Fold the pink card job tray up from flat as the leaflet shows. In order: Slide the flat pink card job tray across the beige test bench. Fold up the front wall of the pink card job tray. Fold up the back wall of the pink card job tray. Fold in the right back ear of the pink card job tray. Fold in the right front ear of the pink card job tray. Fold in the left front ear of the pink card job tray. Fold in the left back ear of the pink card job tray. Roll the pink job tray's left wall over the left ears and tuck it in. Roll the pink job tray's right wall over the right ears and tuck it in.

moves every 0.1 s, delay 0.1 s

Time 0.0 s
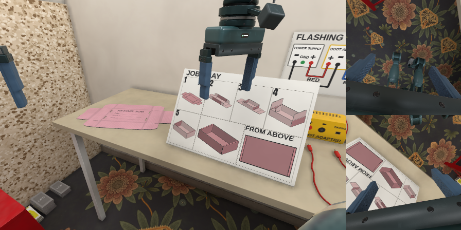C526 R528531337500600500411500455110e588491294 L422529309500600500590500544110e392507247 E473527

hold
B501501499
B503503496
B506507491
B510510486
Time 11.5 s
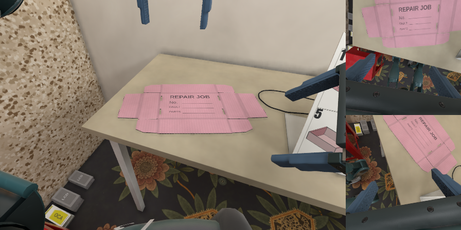C542 R543547295469581550543465583110e627517237 L500523342500600500596500471110e435501318 E517542

L493532514493473494500e480506499
L493532513493473494500e481513503
L493532513492473494500e481518504
L493532513492473495500
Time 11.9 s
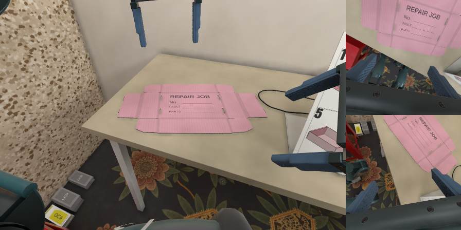C542 R543547295469581550543466583110e627517237 L497539348512599490598490517092e427506318 E517542

L493532513493473495500
L493532513493473495500
L493532513493473494500
L493532514493473494500
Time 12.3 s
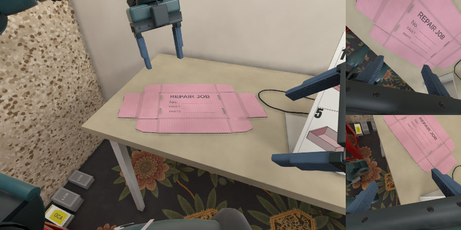C542 R543547295469581550543466583110e627517237 L494551353522597487585487551078e419514319 E517542

L493532514493474495500
L493531513493474495500
L493531513493473495500
L493532513493473495500
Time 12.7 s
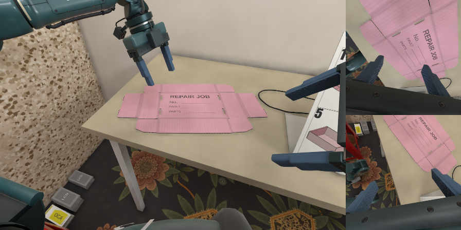C542 R543547295469581550543466583110e627517237 L491565359535593488557489582078e412522318 E517542

L495533512493473495500
L498533511493473494500
L504532508493473494500
L509530504494475495500
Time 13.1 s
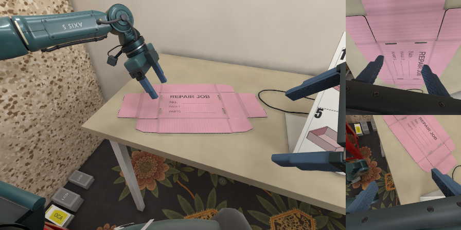C542 R543547295469581550543466583110e627517237 L490579364546588495519496598078e406529317 E517542

L508518501496485497500
L502506500499495499500
L500500500500499500500
hold
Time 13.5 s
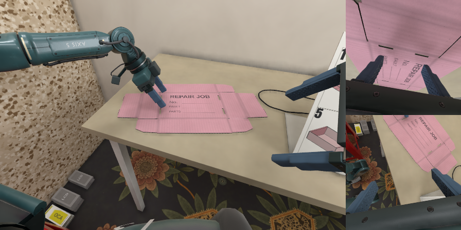C542 R543547295469581550543466583110e627517237 L492586364550587500500500600078e406530317 E517542

hold
L500507498
L501514496
L500516497
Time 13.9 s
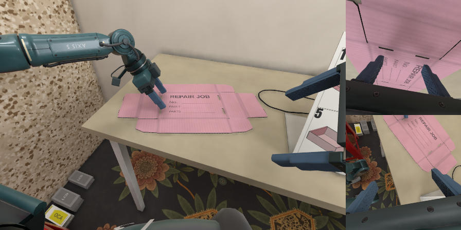C542 R543547295469581550543466583110e627517237 L492589363550587500500500600078e406531317 E517542

L499511499
L499506500
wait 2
L498505500
L496505499
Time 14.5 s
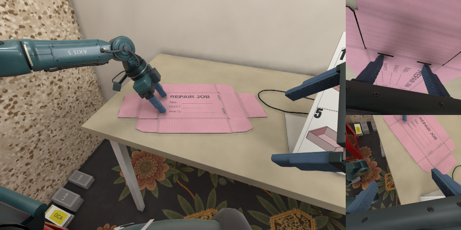C542 R543547295469581550543465583110e627517237 L492590363551586500500500600078e405532317 E517542

L493505496500504501500
L489505492500508501500
L488505489499509501500e494499496
L488505488499509501500
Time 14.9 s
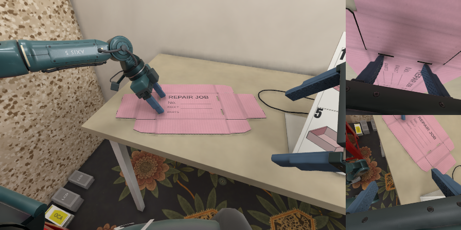C542 R543547295469581550543466583110e627517237 L490590361551586498507499600078e403532316 E517542

L488505488499510501500
L489504488498510501500
L489504488498509501500
L490504487498509501500
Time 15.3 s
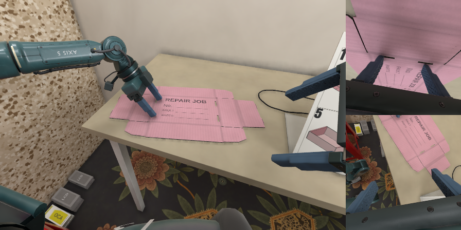C542 R543547295469581550543466583110e627517237 L485590357550586491520498598078e400533314 E517542

L490504487498510501500
L490504487498510501500
L491504487498510502500
R497502501500500500490 L491504487499510502500
